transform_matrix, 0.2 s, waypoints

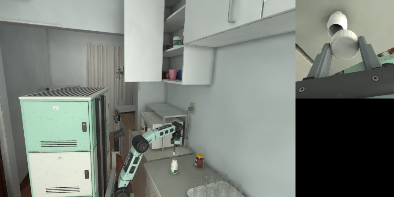R 658 35 206, 0 0 -100, -7 -100 0, 45. Camera 317 -1113 860, 8 98 -17, 100 -8 2
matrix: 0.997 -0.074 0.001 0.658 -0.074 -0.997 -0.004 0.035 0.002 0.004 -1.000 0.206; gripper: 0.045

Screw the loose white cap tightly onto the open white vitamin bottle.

matrix: 1.000 0.021 0.001 0.662 0.021 -1.000 -0.004 0.055 0.001 0.004 -1.000 0.212; gripper: 0.035
